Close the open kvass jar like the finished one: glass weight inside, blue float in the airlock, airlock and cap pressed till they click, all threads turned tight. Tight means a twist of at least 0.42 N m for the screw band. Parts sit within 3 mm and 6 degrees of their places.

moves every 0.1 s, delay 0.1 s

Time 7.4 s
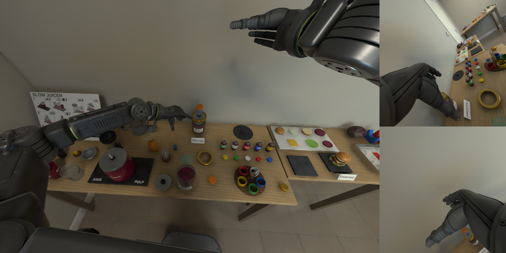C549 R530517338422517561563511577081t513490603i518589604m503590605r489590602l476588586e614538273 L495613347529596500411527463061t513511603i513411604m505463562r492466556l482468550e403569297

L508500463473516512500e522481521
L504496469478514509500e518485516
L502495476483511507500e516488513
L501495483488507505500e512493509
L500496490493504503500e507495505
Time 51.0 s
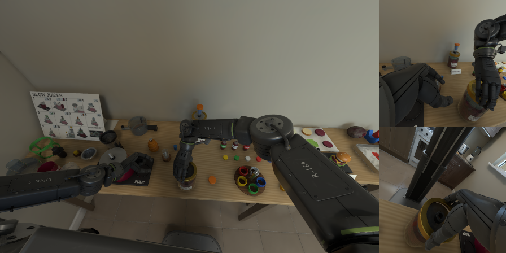C549 R498647314505600493461496408081t512486602i518591604m503589606r489585603l476583588e554571301 L460632313574567503504500400020t512484605i512438606m506464562r492466556l482467550e376562255

R501505499t499526504m502487501e499510497
R501504498e500509497
R501503499e499509497
R501502499
hold
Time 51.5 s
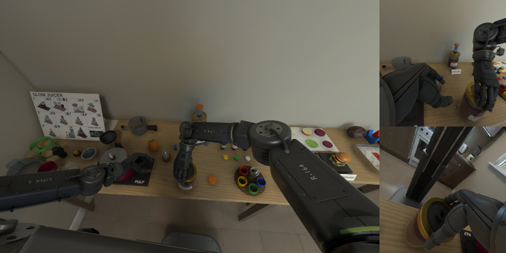C549 R498649314506600493461496408081t512486602i517591603m504589606r489585603l476583588e555574300 L460632313574567503504500400020t512484605i512438606m506464562r492466556l482467550e376562255

R501499499
hold
hold
hold
hold
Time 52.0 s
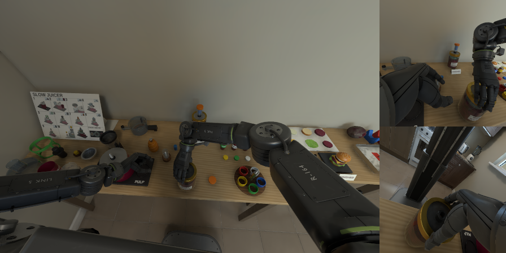C549 R498649314506600493461496408081t512486602i517591604m504589606r489584603l476583588e555574300 L460632313574567503504500400020t512484605i512438606m506464562r492466556l482467550e376562255

hold
R502501499500507501500e505497501
R501503499500516501500
R501504499500532500500
R502504499500547500500
R502505500500557500500t498525504m500488500
R502505500500562501500
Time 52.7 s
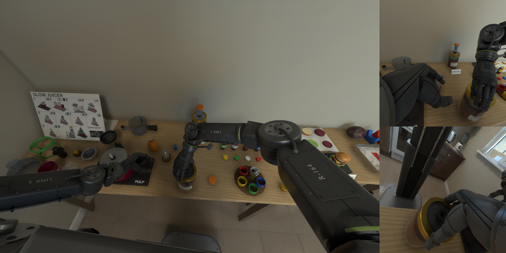C549 R497650314503600492430497428081t513486602i518591603m504589606r490585603l476583588e567573300 L460632313574567503504500400020t512484605i512438606m506464562r492466556l482467550e376562256

R502505500500564501500
R501504500500563501500e524463502
R501504500500553501500e498451510
R500504499499542502500e472444515
R500503499499534502500e458448513 Le500500500
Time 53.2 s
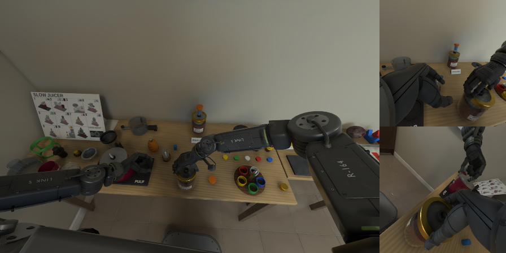C549 R496650315496600493400496504081t513485602i517591604m504588605r490584603l476583588e574558302 L459632313574567503504500400020t512484605i512438606m506464562r492466556l482467550e375562256

R501503500500532500500e462461509
R501503501500537500500e471479505
R502504501501545499500e484495502 Le500498501
R503504501501554499500e497513501
R504504501500559498500e511533498
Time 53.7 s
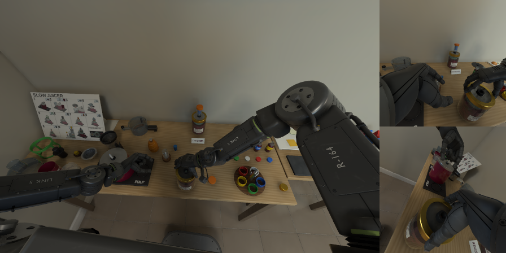C549 R496650315490599495416494554081t513484601i517589604m504587606r490583603l476583588e563548304 L459633313574567503504500400020t512484605i512438606m506464562r492466556l482467550e376563256

R504504500500562499500e522558493
R504504500499563499500e523578486
R506505499499554499500e516576483
R507505499499538498500e506555486
R505505498500522496500t498513504i499491503m500495501r500498500e496529493
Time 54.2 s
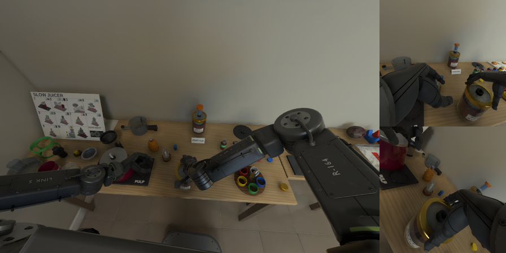C549 R496650315490599502483496598081t514484601i518590604m504587606r490583603l476583588e570571300 L459632313574567503504500400020t512484605i512438606m506464562r492466556l482467550e376562256

R504504498500510493500t499500500i499500500m499500500r499500500
R503504498500503492500t498499500i500501500m500501500r500501500l500501500
R502503497t498500499i499501499m500502499r500502500l500502499
R501502496500498497500t498500499i499501499m500503499r500503500
R501501495500495498500t499500499i499502499m500503499r500504500l500503498
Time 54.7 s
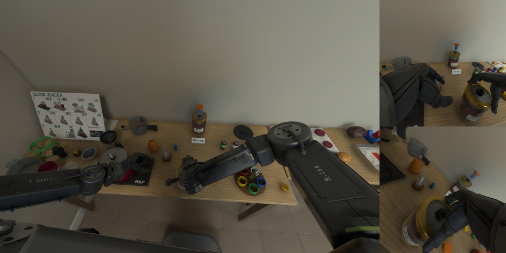C549 R497650315498600504495496600081t514480599i518593603m504589605r490585603l476584588e567574299 L460632313574567503504500400020t512484605i512438606m506464562r492466556l482467550e376562255

R501501495500483499500t498495497i499509494m500509495r500512495l500511493
R501501496500464500500t499495497i500510493m500509495e530497494
R502501497500448500500t497498498i501506493r500510495e539490493
R502500498500438500500t499502500i501504493r500505497l500504497
R503499499501435501500t500503501i500499498r500503498l500503497
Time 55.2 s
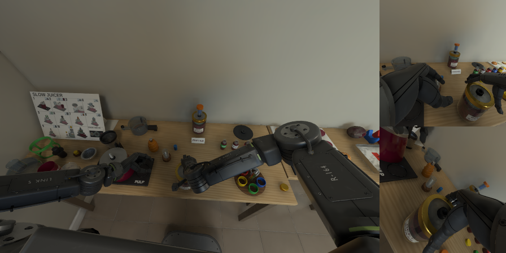C549 R497651314499600503456497590081t512476596i517601597m504599600r490598598l476594581e576570298 L460632313574567503504500400020t512484605i512438606m506464562r492466556l482467550e376562255

R502498499500434501500t501502501i500498502e499451510
R502498499500434501500t501501501
R502498500500434501500
R502497501500434501500l499503498e455462512
R503497501500433501500e457481509
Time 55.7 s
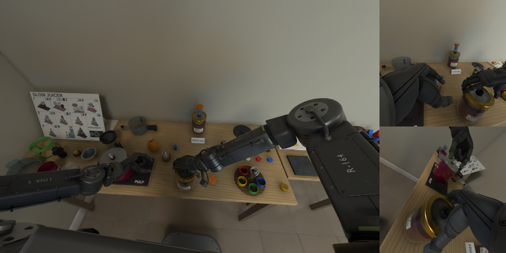C549 R497651314496600501402496517081t513479598i518599598m504600600r490600596l477595581e569552302 L459632313574567503504500400020t512484605i512438606m506464562r492466556l482467550e376562255

R504498500500433499500e466504505 Le500501499
R505499499500433498500e474523502
R505500500500434498500e478538499
R504501501501434498500e472544497
R504501502501446498500e475539495
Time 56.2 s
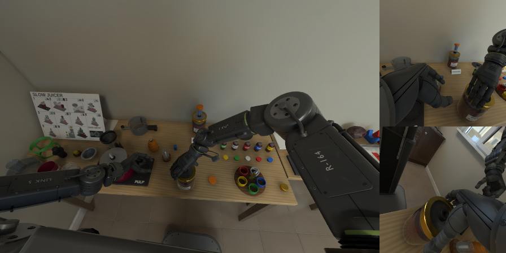C549 R497651314495600497429495430081t513479598i518599598m504600600r490600596l476597579e558560303 L460632313574567503504500400020t512484605i512438606m506464562r492466556l482467550e376562255

R503500501500466498500
hold
R502499499500495499500
hold
hold
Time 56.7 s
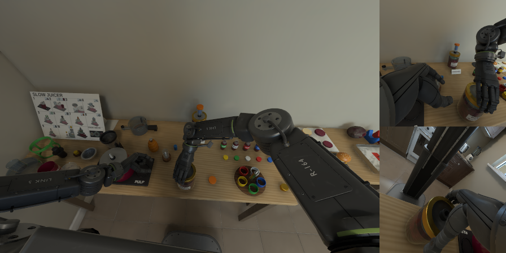C549 R498651314498600496461496408081t513479598i518599598m504600600r490600596l476597579e554566302 L460632313574567503504500400020t512484605i512438606m506464562r492466556l482467550e376562255

R498500499
R496500499t500503501i500498501m499497502r500498502l500497502e496505499
R496500498t500505503i500496503m499494504r500496503l500495504e497506499
Rr500495503e499505499
Ri500496503m500494503r500494503l500495504
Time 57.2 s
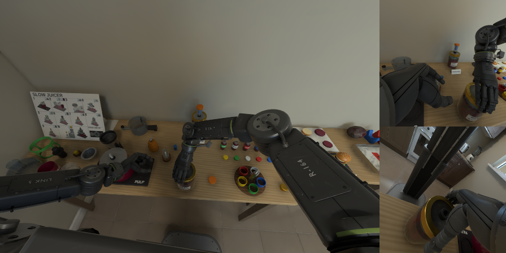C549 R497651314498600496461496408081t513482600i517597600m503596603r490597598l476594581e553567302 L460632313574567503504500400020t512484605i512438606m506464562r492466556l482467550e376562255

Ri500494503m500494502r500494503l500495503
Rt500505502m500494501l500496503
Rt500506503i500499500m500499500r500496502l500496502
Rt500504502i500498501r500495501l500497502
Rt500513503i500492503m500496501
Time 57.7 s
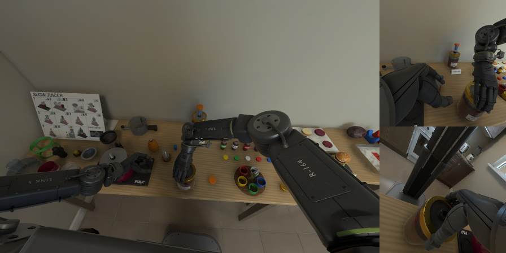C549 R497651314498600497461496408081t513485601i518594601m503592604r490589602l476586586e553567302 L460632313574567503504500400020t512484605i512438606m506464562r492466556l482467550e376562255

Rt500525504i500485504m500491501
R501500499500501500500t500532504i499481505m501488502r500495501
R501502499500506500500t500529503i499481505r500494501e507506498
R501505499500515500500m501488502e517510497
R501506499501532500500e536512495
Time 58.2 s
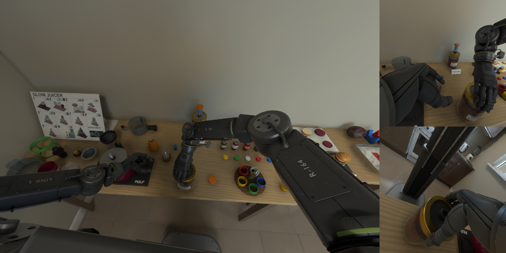C549 R497651314498600496456496410081t513490603i518593602m503592604r489588602l476586587e555568302 L460632313574567503504500400020t512484605i512438606m506464562r492466556l482467550e376562255

R501506498501547500500i499480505r501494501
R501506498500557500500
R501507498500562500500t500530502i499482505m500489501r500495501e546492493
R500506497500564501500e530479498
R498506497500562501500e502459506
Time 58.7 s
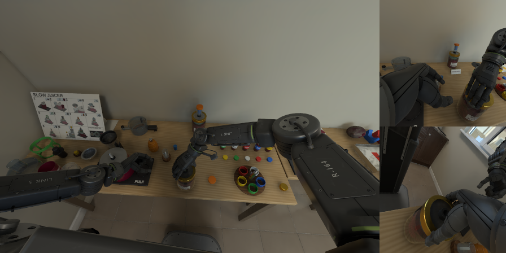C549 R497651315498600499410497457081t515491603i518595601m503593604r489589601l476586587e573565301 L459632313574567503504500400020t512484605i512438606m506464562r492466556l482467550e375562256

R498506497499554502500
R498505498499545502500e461454511
R498505499499538501500e467471507 Le500500500
R498505500500538500500e477488503
R499506500501546499500e488503502
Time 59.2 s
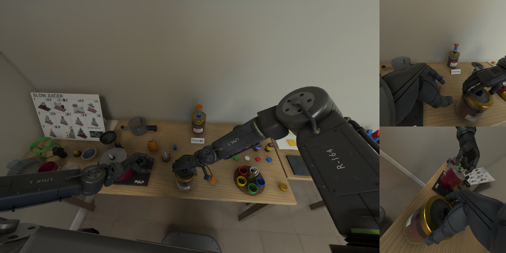C549 R496652314495600500405495530081t515491603i518595601m503593604r489589602l476586587e563548304 L459632313574567503504500400020t512484605i512438606m506464562r492466556l482467550e375562256

R501506500501555499500e501520500
R502506499500561499500e512542497
R502506500500563499500e522566491
R503506500499563499500e519579485
R504506500499559499500
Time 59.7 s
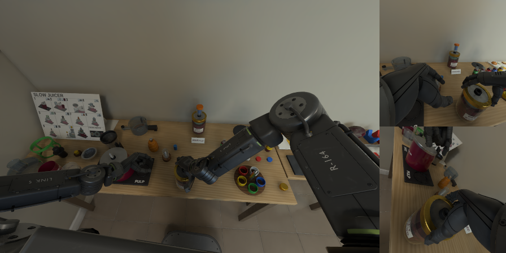C549 R495651315497600503457496590081t515491603i518595602m503593604r489589602l476586587e566564303 L459632313574567503504500400020t512484605i512438606m506464562r492466556l482467550e375562256

R505506500499544499500
R505506500500527499500t498519502i499487504m500492501r501496501
Rt498504501i499497501m500498500r500499500
R505505500t499499500i499500500m499500500r500501500l500501500
R505503500500501500500t498498500i499500500m499501500r500501500l500502499
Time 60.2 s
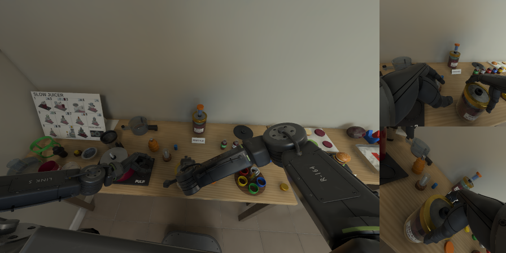C549 R496652314499600503495497600081t518490603i519597600m504594603r489589601l476586587e566575300 L460632313574567503504500400020t512484605i512438606m506464562r492466556l482467550e376562256

R504500500500498500500t497499500i499501499m500502499r500502500l500503498
R502498499501495500500t497501500i499501499m500503498r500503499l500504498
R501497499501488500500t497498499i499505496m500506495r500507496l500507495
R501498498500472500500t496491494i500507495m500508494r500509495l500510492e521493498
R502499498500456500500t496491494i500503497m500505496l500507495e536493494
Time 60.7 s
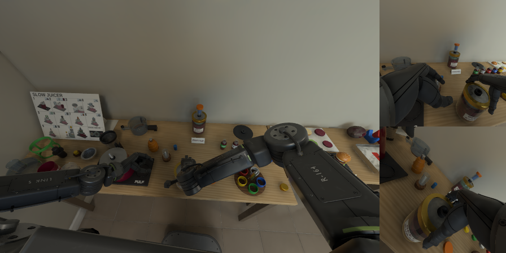C549 R496652314499600503487496599081t515485601i518601598m503599600r489595599l476592583e568574299 L460632313574567503504500400020t512484605i512438606m506464562r492466556l482467550e376562255

R503499498500444500500t498496497i500499501m500501500
R503499499501439501500i500496503m500497502
R502499499501438501500t500501501e509459507
R502499499500438501500
R502498499500438501500t500501500
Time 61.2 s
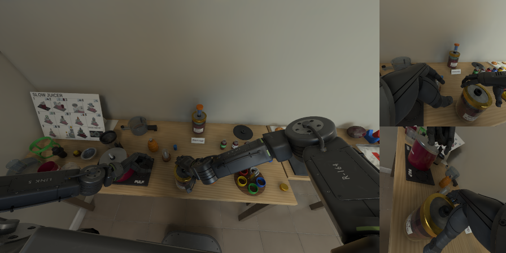C549 R496652314497600503421496561081t513479598i518600598m503600599r489600596l476596580e576562300 L459632313574567503504500400020t512484605i512438606m506464562r492466556l482467550e375562255

R503498499500438501500
R503497500500438501500i500498500e455467511
R504498500500444500500i500499500e460483507
R504498500499461499500e474494504
R504500499e486499501
